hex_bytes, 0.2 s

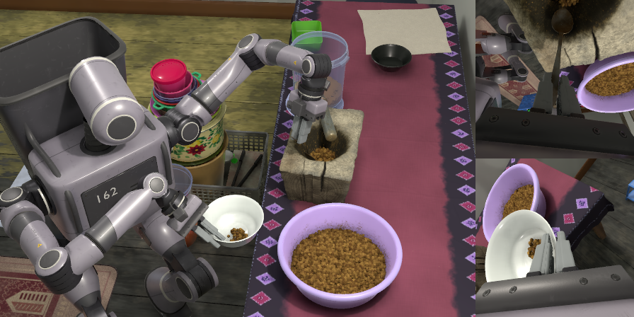R -120 1324 1119, 70 66 -27, -64 40 -66, 11. L 99 1265 1422, -23 95 -22, 70 0 -71, 13. Camera 1492, -4 68 73, 100 5 0

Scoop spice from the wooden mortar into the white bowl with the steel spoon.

7FF7FF800800800800FEF8457D48E080F7E4801FFF
